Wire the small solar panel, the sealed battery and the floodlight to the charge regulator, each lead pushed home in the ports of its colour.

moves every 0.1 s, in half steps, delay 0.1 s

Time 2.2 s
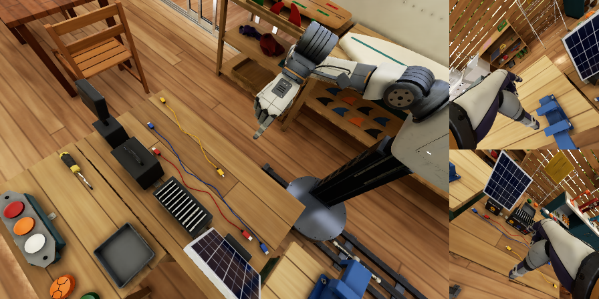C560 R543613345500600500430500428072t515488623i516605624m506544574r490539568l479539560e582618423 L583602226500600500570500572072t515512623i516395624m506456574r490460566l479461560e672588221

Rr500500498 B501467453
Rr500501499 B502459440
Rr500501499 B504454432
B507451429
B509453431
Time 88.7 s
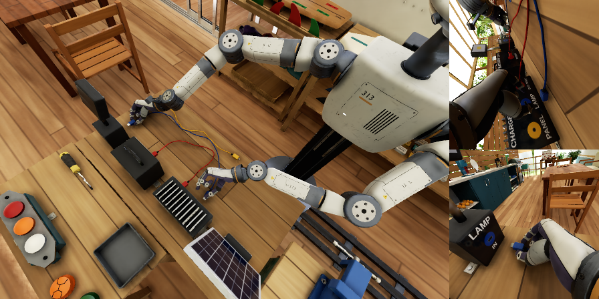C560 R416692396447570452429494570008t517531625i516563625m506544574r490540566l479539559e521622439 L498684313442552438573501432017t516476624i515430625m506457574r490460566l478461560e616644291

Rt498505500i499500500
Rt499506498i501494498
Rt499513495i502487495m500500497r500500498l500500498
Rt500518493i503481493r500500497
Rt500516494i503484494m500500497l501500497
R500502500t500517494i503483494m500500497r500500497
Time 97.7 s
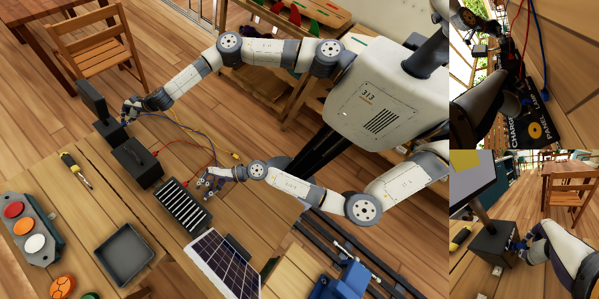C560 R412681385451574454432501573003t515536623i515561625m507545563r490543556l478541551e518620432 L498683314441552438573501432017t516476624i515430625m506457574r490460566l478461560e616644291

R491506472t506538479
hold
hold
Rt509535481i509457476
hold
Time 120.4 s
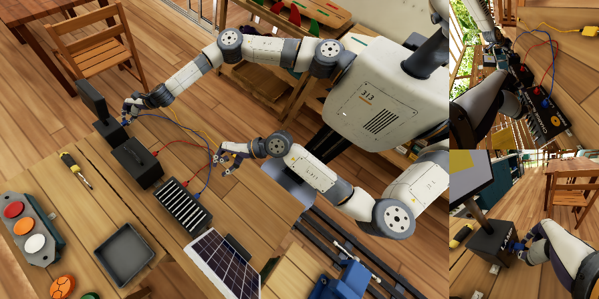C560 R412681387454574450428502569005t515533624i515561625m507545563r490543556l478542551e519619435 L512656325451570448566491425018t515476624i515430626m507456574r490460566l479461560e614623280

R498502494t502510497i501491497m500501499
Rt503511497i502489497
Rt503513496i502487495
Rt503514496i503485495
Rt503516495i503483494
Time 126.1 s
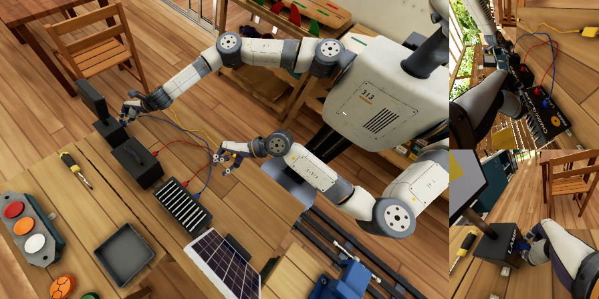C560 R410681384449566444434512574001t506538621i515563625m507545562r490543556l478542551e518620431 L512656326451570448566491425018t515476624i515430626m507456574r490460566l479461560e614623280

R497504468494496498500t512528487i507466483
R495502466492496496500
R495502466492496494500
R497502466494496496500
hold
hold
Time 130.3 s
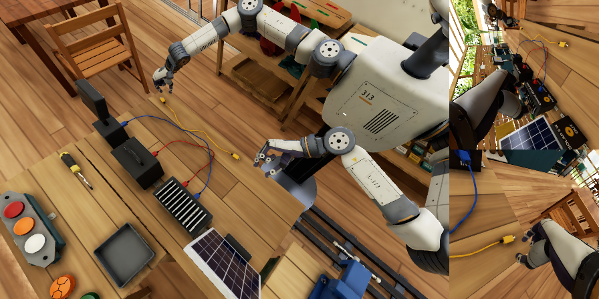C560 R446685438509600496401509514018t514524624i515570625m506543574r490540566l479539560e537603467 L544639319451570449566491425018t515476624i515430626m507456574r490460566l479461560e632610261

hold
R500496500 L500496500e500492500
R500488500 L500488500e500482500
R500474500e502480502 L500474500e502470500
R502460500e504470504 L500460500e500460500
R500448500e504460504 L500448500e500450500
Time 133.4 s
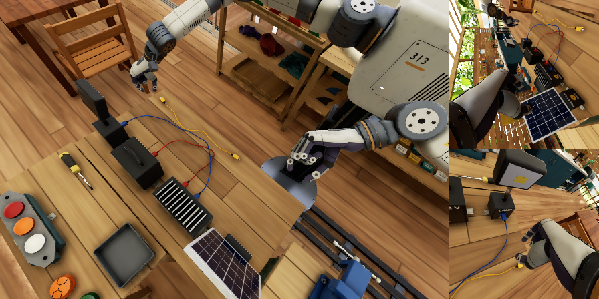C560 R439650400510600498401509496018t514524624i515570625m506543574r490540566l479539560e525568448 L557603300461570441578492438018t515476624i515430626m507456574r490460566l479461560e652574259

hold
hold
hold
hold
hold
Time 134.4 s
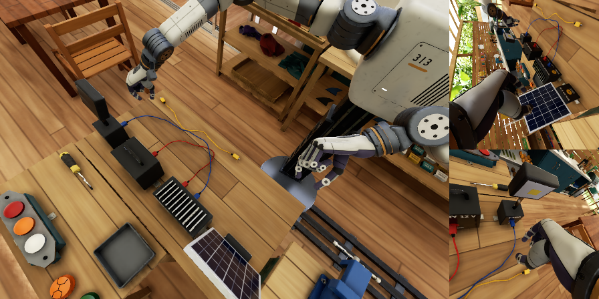C560 R439650394509600501401509491018t514524624i515570625m506543574r490540566l479539560e522568441 L560603298463570439580491441018t515476624i515430626m507456574r490460566l479461560e658574259

R510532540526474507500
R510532540524474507500
R510532540524474507500
R510532540524474509500
R510532540524474511500
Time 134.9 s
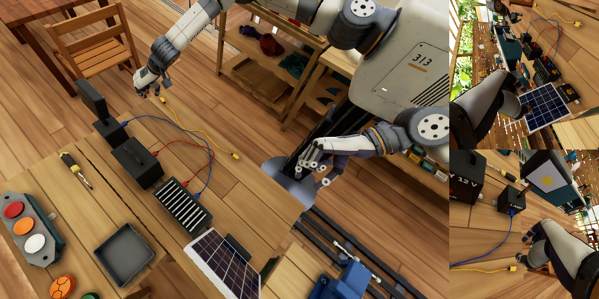C560 R441657404501598521404507472018t514524624i515570625m506543574r490540566l479539560e522568443 L560603298463570439580491441018t515476624i515430626m507456574r490460566l479461560e659574259

R512534540525474513500
R512532538523476513500
R512534540523476513500
R512534542523474515500
R512536540523474515500
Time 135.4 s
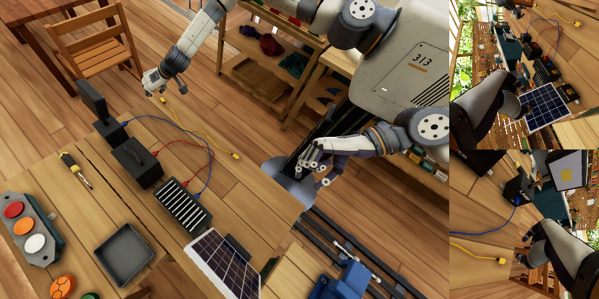C560 R443667416481589541413504451018t514524624i515570625m506543574r490540566l479539560e524567444 L560603298463570439580491441018t515476624i515430626m507456574r490460566l479461560e659574259

R512536540521474515500
R512538538519474517500
R512540538519474519500
R509540534519474519500
R507542528517476519500
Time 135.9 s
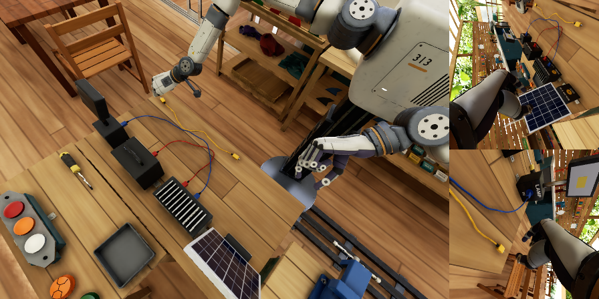C560 R445676426458577548426501433018t514524624i515570625m506543574r490540566l479539560e522569443 L560603298463570439580491441018t515476624i515430626m507456574r490460566l479461560e659574259

R507542520515478517500
R504528508508484512500
R500512502
hold
hold
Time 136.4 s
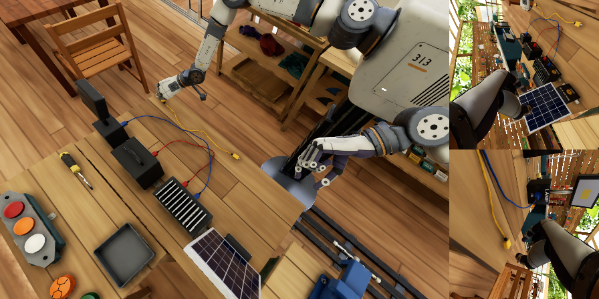C560 R445682429446570548433500425018t514524624i515570625m506543574r490540566l479539560e520573438 L560603298463570439580491441018t515476624i515430626m507456574r490460566l479461560e659574259

hold
hold
hold
R494518496500512500500
R490538494502524500500
R492546492502524498500e482544457
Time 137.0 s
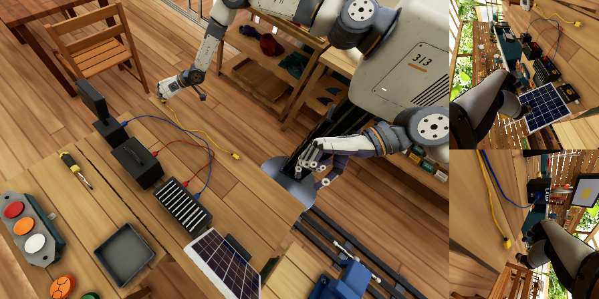C560 R445682429448570549431500427018t514524624i515570625m506543574r490540566l479539560e519574437 L560603298463570439580491441018t515476624i515430626m507456574r490460566l479461560e658574259

R494540494502518498500t501504500i500495500e489536466
R500532500500510500500e493530476
R500524498i500494500e497520482
Rt500503501i500494500e500514494
Ri500494500
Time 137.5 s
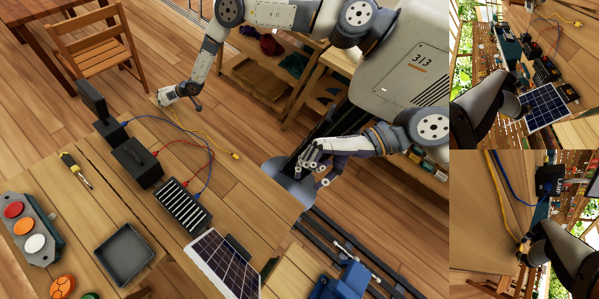C560 R444692428455570556422500437012t515528624i515566626m506543574r490540566l479539560e516582428 L560603298463570439580491441018t515476624i515430626m507456574r490460566l479461560e658574259

R498500500t500504500i501494500
Rt500506500i501494500
Rt500503499i500498499
Rt501509497i501492497m500500499r500501498l500500499
Rt501515495i502485494m501500497r500500497l500500497
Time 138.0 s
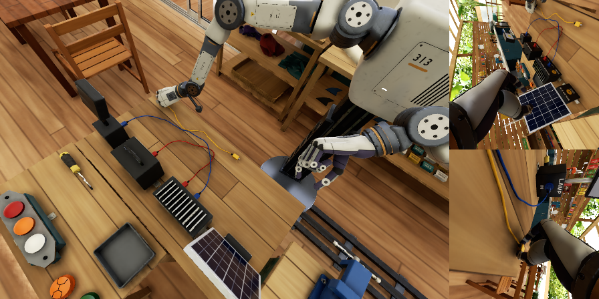C560 R444693428455570556422500437007t515530625i516560626m506543574r490540566l479539560e516583428 L560603298463570439580491441018t515476624i515430626m507456574r490460566l479461560e659574259

Rt501511497i502489497l501500497
Rt501508498i502492497m500500497r500500497
Ri501492497m500500497r500500497l501501497
Rm500500497
Rm500500497r500500497
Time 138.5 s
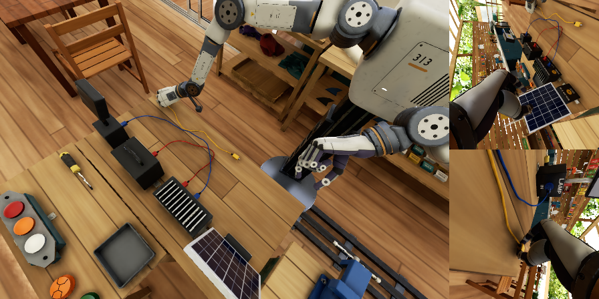C560 R444693428455570556422500437006t515531624i516559625m506544571r490540562l479539556e516583428 L560603298463570439580491441018t515476624i515430626m507456574r490460566l479461560e659573259

Rm500500497r500500497l500500498
R502496498
R509478484500494500500m500500497r500501497l500500498
R521460467500488500500
R536456445500478500500
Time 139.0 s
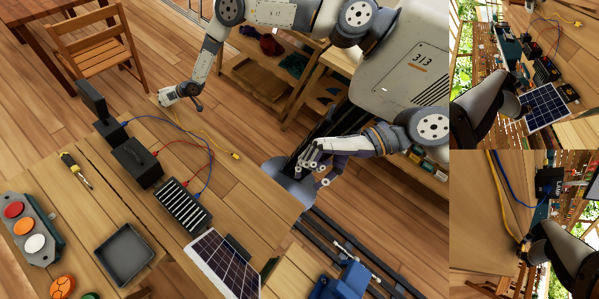C560 R445690426453569555424500435006t515531624i516559625m507544566r490540558l479540553e516581429 L560603298463570439580491441018t515476624i515430626m507456574r490460566l479461560e659573259

R549462424500468500500t501510497i501491497m500501498r500501499l500501499
R554472412500462500500t501512497i502489497
R556480410500462500500t501513496i502487496m500501498r499501499
R556486408500462498500t502515496i503485495r499501499l500501499
R556486408500460498500t502516495i503483494
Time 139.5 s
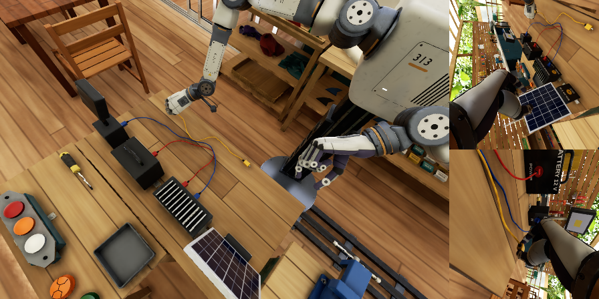C560 R457682406440569540445501416006t515531624i516559625m507545563r490542556l478541551e519573437 L560603298463570439580491441018t515476624i515430626m507456574r490460566l479461560e659573259

R554488410500462500500t502518494i503482493r500501499
R556490410498462500500
R556490408498462500500t502516495i502485494r500501500
R556492408500460498500t502514496i502486495
R554492408500460498500t502512497i502488496
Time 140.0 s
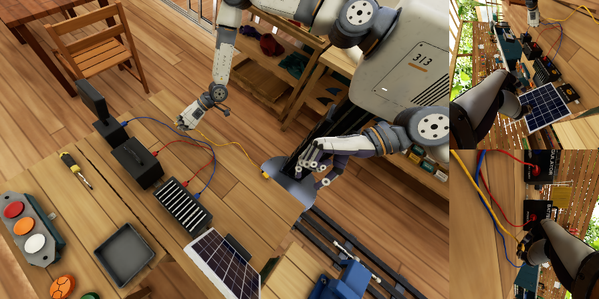C560 R473679379430569515479501402006t515532624i516559625m507545563r490543556l478542551e519573437 L560603298463570439580491441018t515476624i515430626m507456574r490460566l479461560e659573259

R554492408500460500500t501508498i501492497
R554492410498462500500t501509497i501491497
R554492410498462500500t501509498i501492498
R554492408500462498500
R552492408500462500500
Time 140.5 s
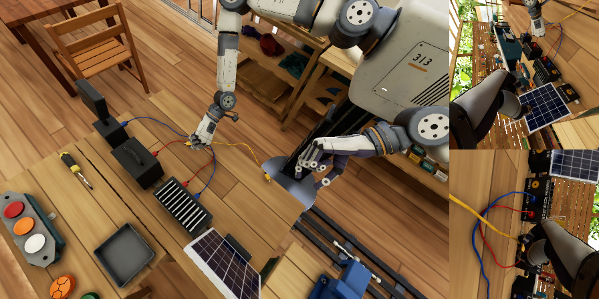C560 R485677358428569493510501401006t515531624i516560626m507545563r490543556l478542551e518575434 L560603298463570439580491441018t515476624i515430626m507456574r490460566l479461560e659573259

R552494408500462500500
R552494408500462500500e484516461
R550494410500462498500i501490496
R550492408500462498500t501508498i501491497
R550494406500462500500
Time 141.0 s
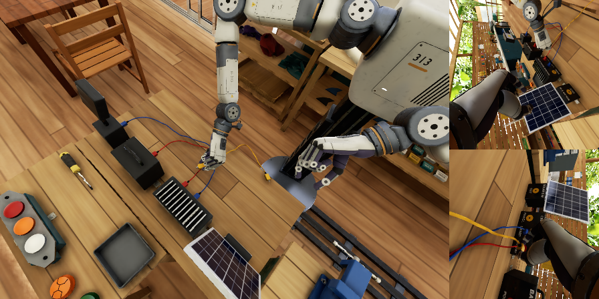C560 R500675331436570468545501411006t515531625i516559625m507545563r490543556l478542551e514580424 L560603298463570439580491441018t515476624i515430626m507456574r490460566l479461560e658573259

R548494406498462500500
R544496410500464500500
R539496418500466500500t501510497i501491497
R527498429500472500500t501509497
R516502445500478498500
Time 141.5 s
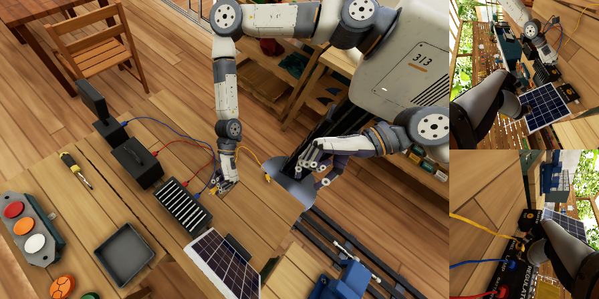C560 R511674309448569450570501428006t515531624i516559625m507545563r490543556l478542551e512586411 L560603298463570439580491441018t515476624i515430626m507456574r490460566l479461560e658573259

R502500462t501508498
R493500480t501509498
R494498490
Ri501492498
hold
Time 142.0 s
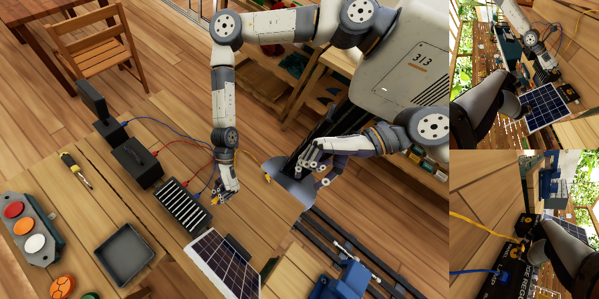C560 R511674303451570448573500432006t515531624i516559625m507545563r490543556l478542551e512589409 L560603298463570439580491441018t515476624i515430626m507456574r490460566l479461560e658573259

hold
hold
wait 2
R500514498
R498530496500498500500
R498536494
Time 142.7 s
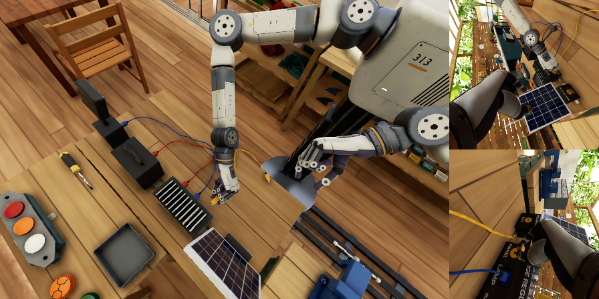C560 R511676303451570448573500432006t515531624i516560626m507545563r490543556l478542551e513593409 L560603298463570439580491441018t515476624i515430626m507456574r490460566l479461560e659573259

R494530494
R490518488500500500500
R487512486e510526496
R487504486e508520496
R490504490e506514496
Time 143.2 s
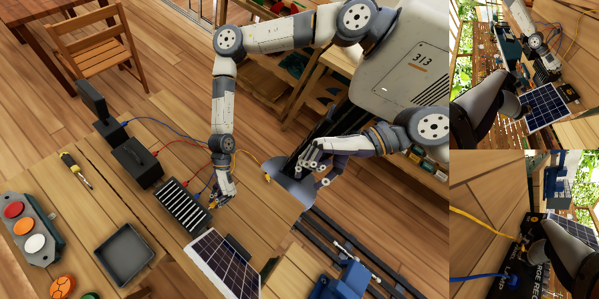C560 R509682301452570448574500432006t515531624i516560626m507545563r490543556l478542551e517602409 L560603298463570439580491441018t515476624i515430626m507456574r490460566l479461560e659573259

R490500490e502508494
R492500492e502508496
R494500492496500504500e506514502
R496500494492498510500e512522510
R498502496487498517500
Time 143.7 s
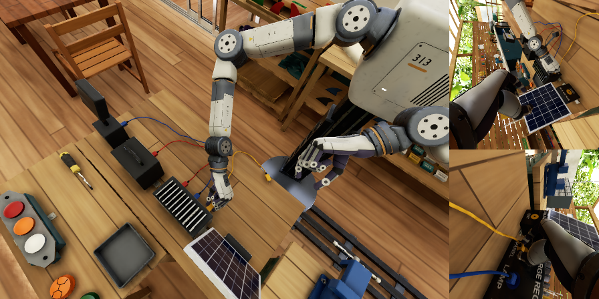C560 R507682299451569447574501432006t515531624i516560626m507545563r490543556l478542551e517604409 L560603298463570439580491441018t515476624i515430626m507456574r490460566l479461560e659574259

R496502496485498519500i502490497
R496504498488500512500t500511497i502488496
R494500498494500506500t500513496i502486495
Rt500515495i502485494
Rt501516495i503483494
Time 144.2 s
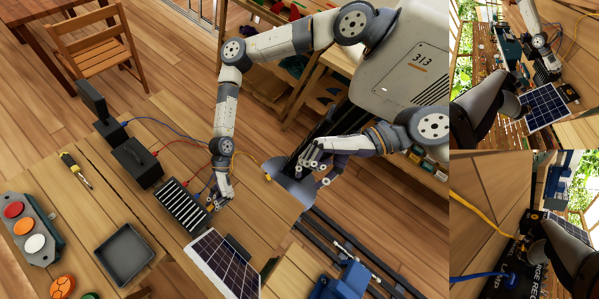C560 R507682298445559441575502433006t516531624i516559626m507545563r490543556l478542551e523613413 L560603298463570439580491441018t515476624i515430626m507456574r490460566l479461560e659574259

Rt501518494i504482493
Ri503482493
R496500498498498508500t502526490i504474488
R496502496497494518500t503530487i504470484
R494502494495492522500t503531487i506469484
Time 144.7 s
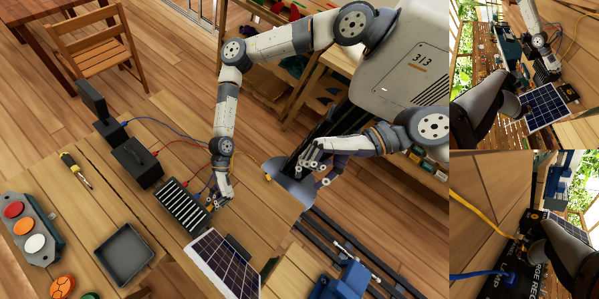C560 R506682298444556439575505434005t516532624i516559625m507545563r490543556l478542551e524614414 L560603298463570439580491441018t515476624i515430626m507456574r490460566l479461560e658574259

R490498492495494518500
R488496488496496512500
R483494487
R481494485502498504500
R479492483506498502500
